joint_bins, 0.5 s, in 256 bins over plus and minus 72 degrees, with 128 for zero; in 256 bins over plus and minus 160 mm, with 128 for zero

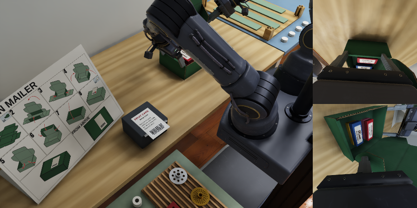R joints 10 27 1 111 54 34 -49, 502 -133 144, 38 67 -64, 0 69 72, 0. L joints 16 39 24 100 -14 44 -76, 474 109 85, 0 -43 -90, 100 0 0, 102. Torso joints 493. Base. Camera -149 773 808, 49 -45 -74, -68 -73 0

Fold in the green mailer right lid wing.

113 130 135 132 144 87 119 0 128 128 128 128 128 128 128 237 128 128 128 128
